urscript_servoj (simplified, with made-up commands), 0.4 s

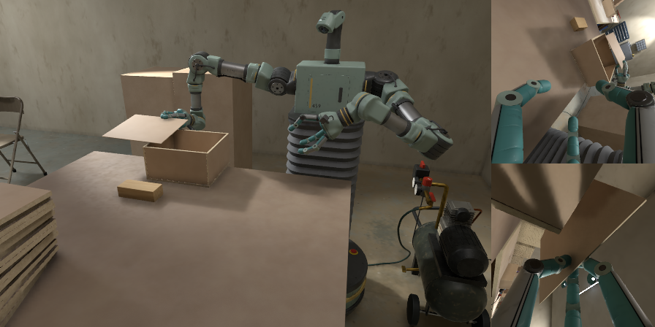R joints 155 72 113 105 -14 -142 -122, 302 -661 173, 93 -20 30, -30 6 95, 0, tips 0 -11 145, 5 2 146, -5 3 146. L joints 64 29 -53 115 -114 73 -30, 458 -61 182, 7 -85 -53, 4 -53 85, 78, tips 0 47 147, 41 -23 147, -41 -24 147. Torso joints 361. Camera 1560 85 570, -88 -27 -39, -29 96 -1
right: servoj([2.7069, 1.2530, 1.9737, 1.8260, -0.2500, -2.4814, -2.1215])
right: rq_move(255)
right: set_thumb([0.000, -0.011, 0.145])
right: set_index([0.005, 0.002, 0.146])
right: set_middle([-0.005, 0.003, 0.146])
left: servoj([1.1227, 0.4988, -0.9332, 2.0024, -1.9899, 1.2764, -0.5221])
left: rq_move(114)
left: set_thumb([0.000, 0.047, 0.147])
left: set_index([0.041, -0.023, 0.147])
left: set_middle([-0.041, -0.024, 0.147])
set_torso([0.361])

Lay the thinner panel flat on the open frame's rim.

right: servoj([2.7036, 1.2775, 1.9907, 2.1363, -0.2598, -2.6668, -2.3264])
right: rq_move(216)
right: set_thumb([0.000, 0.008, 0.133])
right: set_index([-0.022, -0.013, 0.123])
right: set_middle([0.020, -0.012, 0.124])
left: servoj([1.1225, 0.4996, -0.9331, 2.0005, -1.9887, 1.2760, -0.5245])
left: rq_move(116)
